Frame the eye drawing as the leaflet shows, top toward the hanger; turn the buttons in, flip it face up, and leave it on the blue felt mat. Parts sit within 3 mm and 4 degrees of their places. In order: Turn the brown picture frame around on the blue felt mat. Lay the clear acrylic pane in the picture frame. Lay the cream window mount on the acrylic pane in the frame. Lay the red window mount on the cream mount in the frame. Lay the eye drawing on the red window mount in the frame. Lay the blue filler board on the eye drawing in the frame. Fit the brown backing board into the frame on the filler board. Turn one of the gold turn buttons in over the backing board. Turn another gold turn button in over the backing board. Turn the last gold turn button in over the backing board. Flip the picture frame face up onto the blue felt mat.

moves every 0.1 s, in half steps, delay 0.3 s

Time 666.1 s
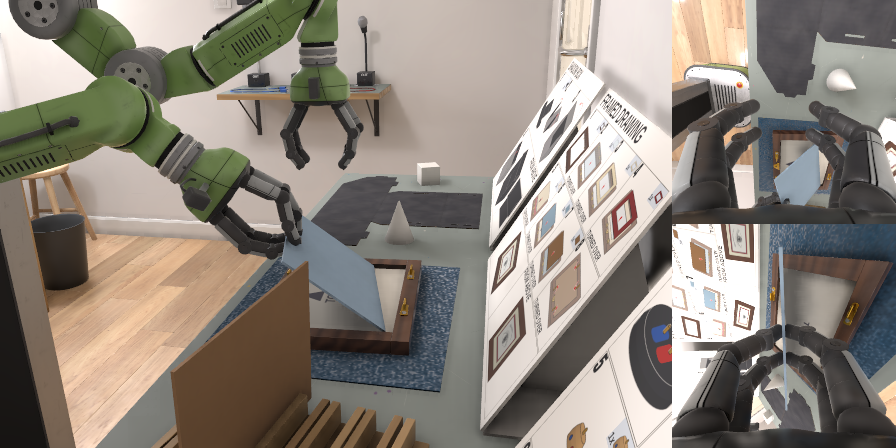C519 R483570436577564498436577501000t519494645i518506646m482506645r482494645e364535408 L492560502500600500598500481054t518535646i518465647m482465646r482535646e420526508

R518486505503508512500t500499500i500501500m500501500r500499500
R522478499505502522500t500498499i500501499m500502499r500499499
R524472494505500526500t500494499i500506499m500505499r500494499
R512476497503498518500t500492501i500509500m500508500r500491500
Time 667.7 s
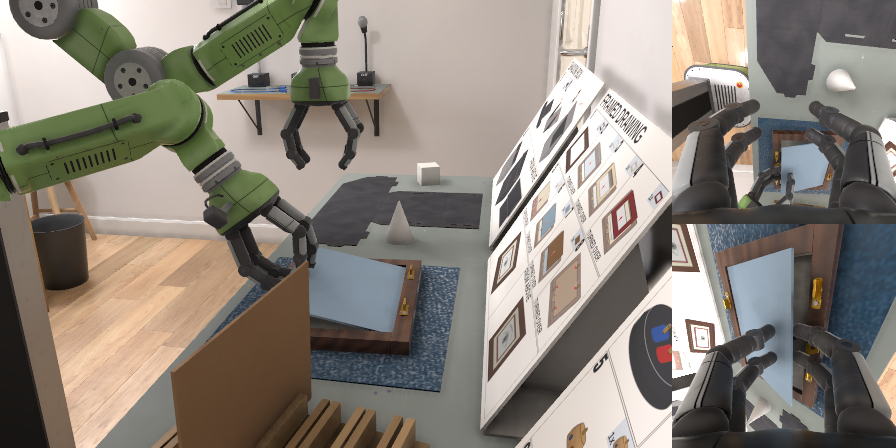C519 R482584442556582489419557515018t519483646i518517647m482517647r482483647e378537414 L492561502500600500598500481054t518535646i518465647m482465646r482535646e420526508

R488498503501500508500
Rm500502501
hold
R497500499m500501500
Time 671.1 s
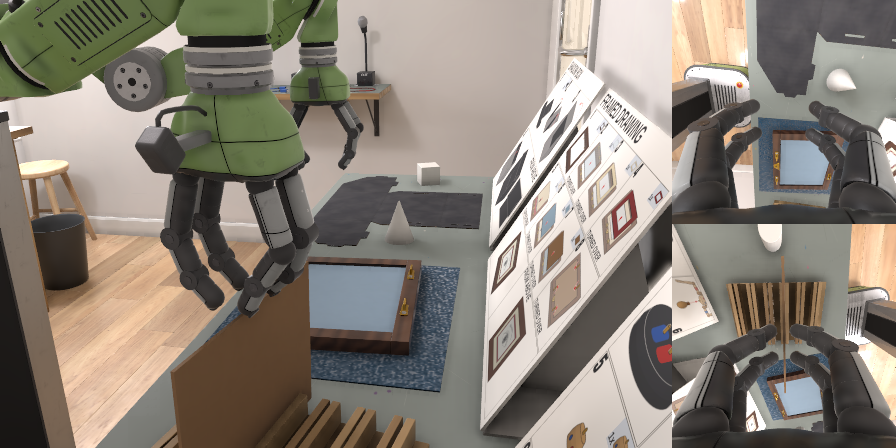C519 R479551358497600501408497540013t519485647i518515646m482515647r482485646e415508393 L492560502500600500598500481054t518535646i518465647m482465646r482535646e420526508

R498520501
R498538501500498500500t500503500i500498500m500497500r500502500e498514501
R498534501t500505500i500495500m500495500r500504500
R498518501t500505500m500495500r500504500
Rt500505500i500495500m500495500r500505500
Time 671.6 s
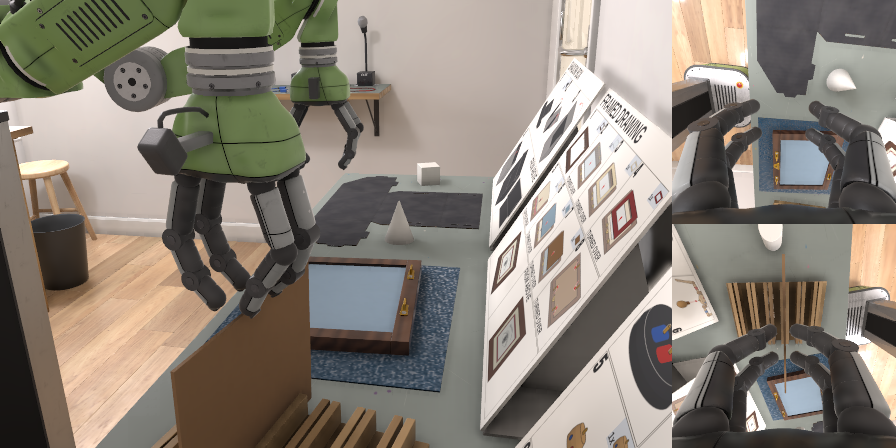C519 R480553359497600501408497540013t519485647i518515646m482515647r482485646e415509393 L492560502500600500598500481054t518535646i518465647m482465646r482535646e420526508

Rt500505500i500495500m500495500r500505500
Rt500505500i500495500m500495500r500505500
R498494501t500501500i500499500m500499500r500505500
R500474500t500506497i500490495m500490495r500508496
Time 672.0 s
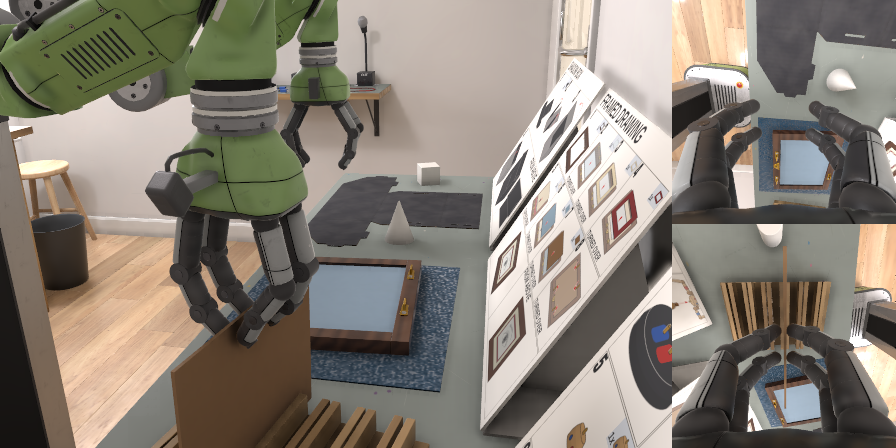C519 R480558359497600501408496539004t519491647i518510647m482510647r482489646e415510394 L492561501500600500598500481054t518535646i518465647m482465646r482535646e420526508

R502452504t500518490i500473484m500473484r500525485
R508448525499498494500t500528481i500460470m500460470r500538471
R518458551498494486500t500531479i500458467m500458467r500540468
R533472586496488476500
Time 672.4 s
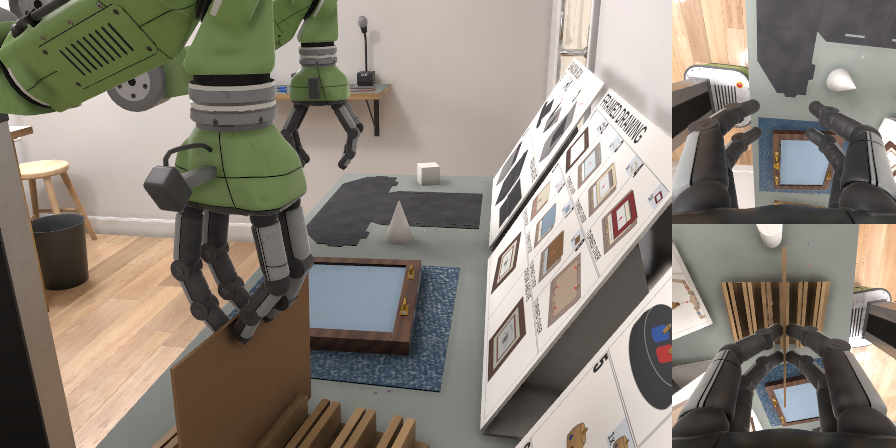C519 R480556359497600501408497539000t519493647i518509647m482508647r482493647e415509394 L492561502500600500598500481054t518535646i518465647m482465646r482535646e420526508

R542486613495486467500t500529480
R544492623493484464500
R542496623493484464500r500539470
R526506620495484463500
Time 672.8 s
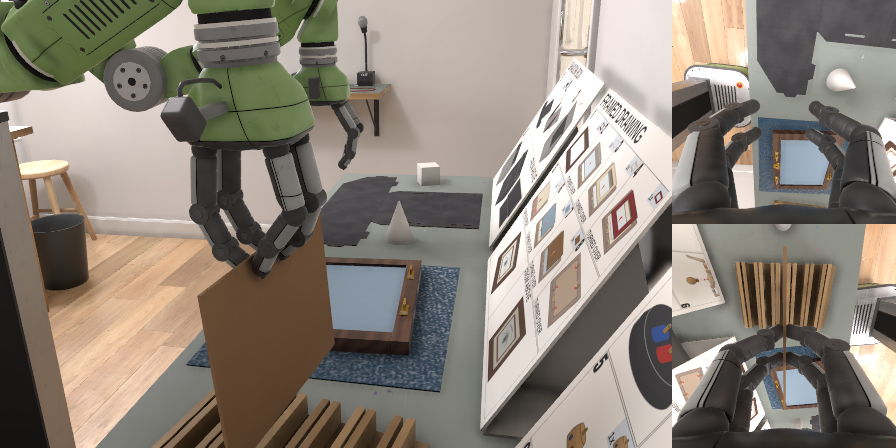C519 R484547369507600499407507535000t519495646i518507646m482506646r482494645e413509399 L492560501500600500598500481054t518535646i518465647m482465646r482535646e420526508

R503518614494482461500
R479532607494482461500
R459542603494484461500
R451548599494484461500
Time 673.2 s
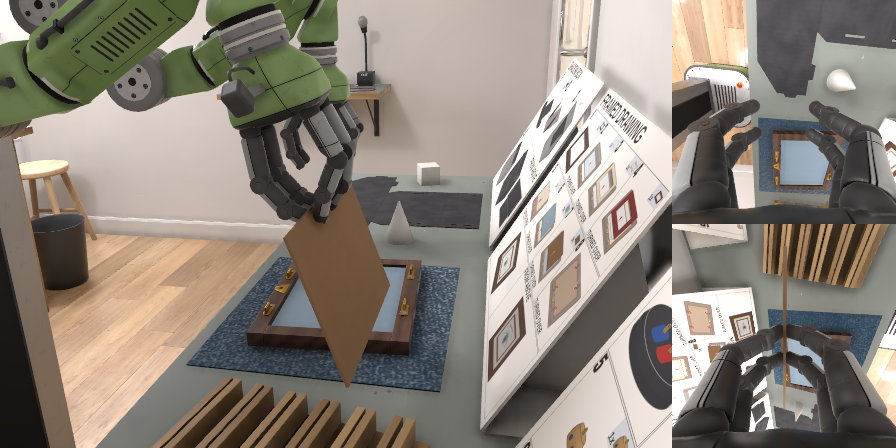C519 R493546392530595496408530524000t519495645i518507646m482506646r482494645e404521409 L492561502500600500598500481054t518535646i518465647m482465646r482535646e420526508

R450550600494482461500
R450552602496482460500
R454548594497484462500
R471530558498488475500
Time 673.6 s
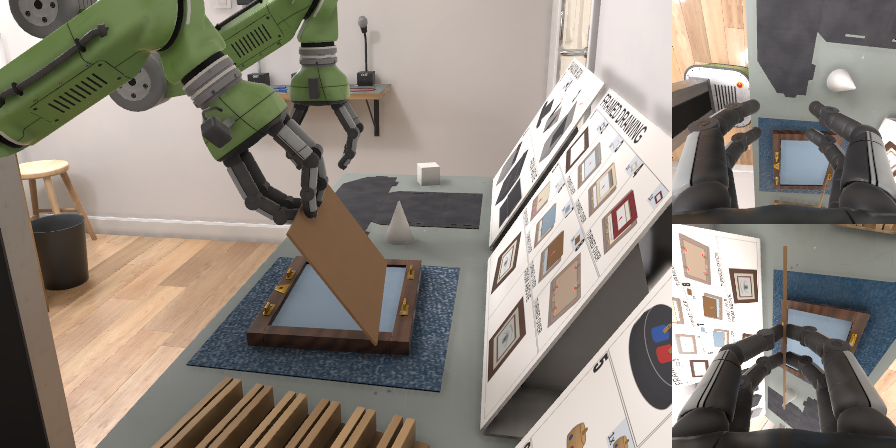C519 R489553415556583496418556511000t519495645i518507646m482506646r482494645e380532414 L492561502500600500598500481054t518535646i518465647m482465646r482535646e420526508

R487512521
hold
hold
hold
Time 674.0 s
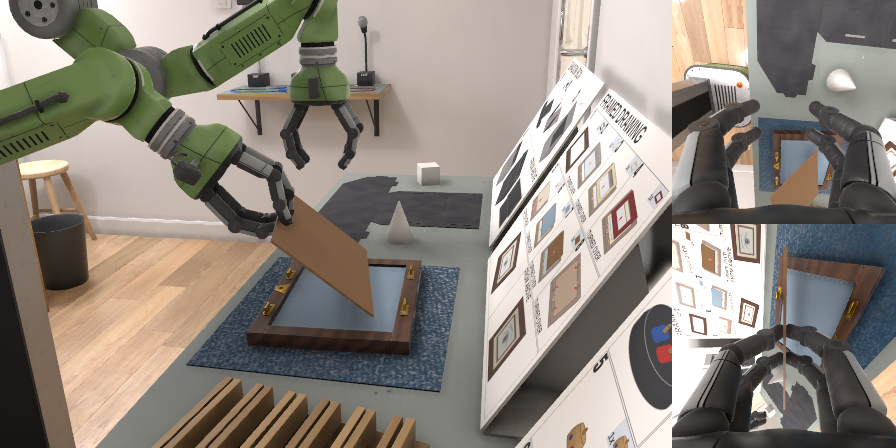C519 R480563436576565501435576499000t519495645i518507646m482506646r482494645e361534407 L492561502500600500598500481054t518535646i518465647m482465646r482535646e420526508

hold
R499500498
hold
R499500498
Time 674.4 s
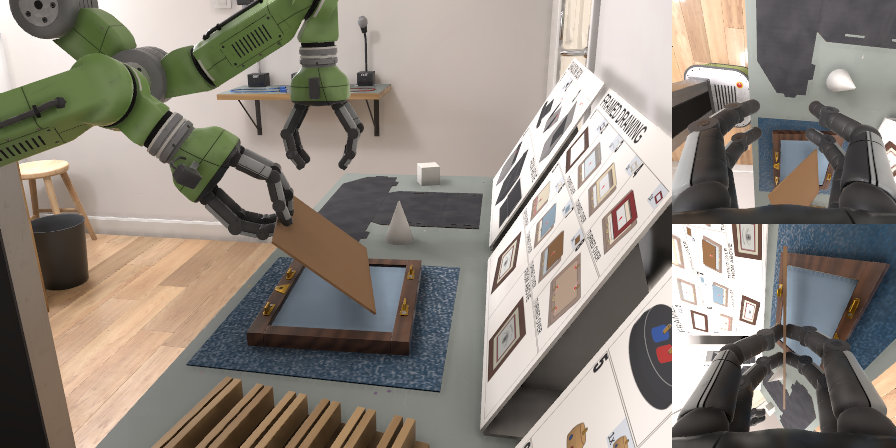C519 R480563436577564502436577499000t519495645i518507646m482506646r482494645e360534407 L492561502500600500598500481054t518535646i518465647m482465646r482535646e420526508

R497500499
hold
hold
R503512501497500499500
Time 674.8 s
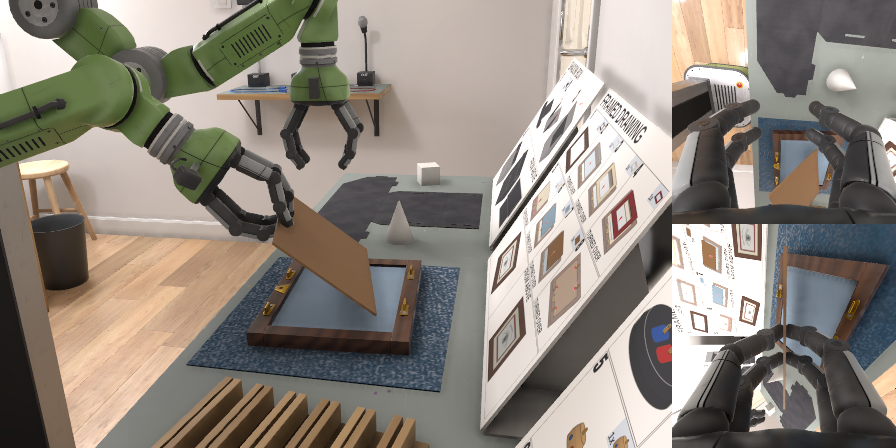C519 R480564436577564502436577499000t519495645i518507646m482506646r482494645e361534407 L492561502500600500598500481054t518535646i518465647m482465646r482535646e420526508

R509526501496498500500
R511526500
R511518500498502501500
R517510508500512500500
R523502518500522500500t500522486i500466478m500467478r500532479
